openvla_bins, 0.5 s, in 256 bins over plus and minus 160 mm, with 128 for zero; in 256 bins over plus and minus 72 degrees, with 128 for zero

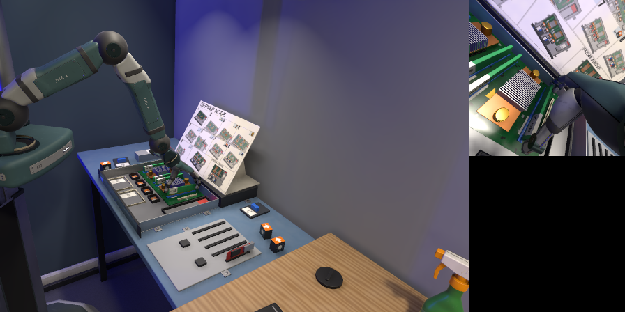R -212 132 1297, -12 94 32, 81 -9 58, 96, tips 15 -22 117, 21 117 118, 4 109 122. Base. Camera 1548, 9 -91 -40

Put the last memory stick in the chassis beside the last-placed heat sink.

128 128 128 128 128 128 255 129 120 124 128 144 121 128 132 126 128 128 128
